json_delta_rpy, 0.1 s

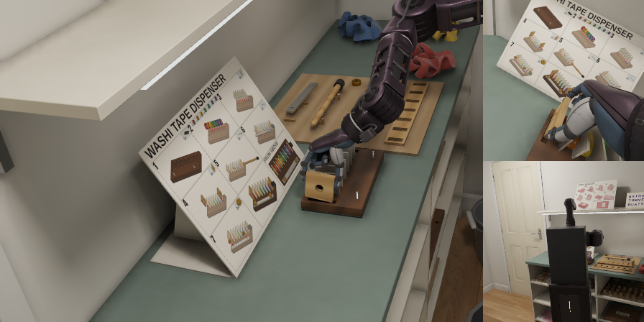R 593 101 75, 21 25 -95, 95 -27 14, 37, tips 11 5 105, 12 71 105, 6 38 53, -9 36 47, -18 35 43. Base. Camera 530 1129 785, 18 -83 -53, -98 -12 -14

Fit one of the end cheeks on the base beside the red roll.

{"arm": {"position": {"x": -1.7, "y": 0.2, "z": -0.2}, "grip": 0.28}}
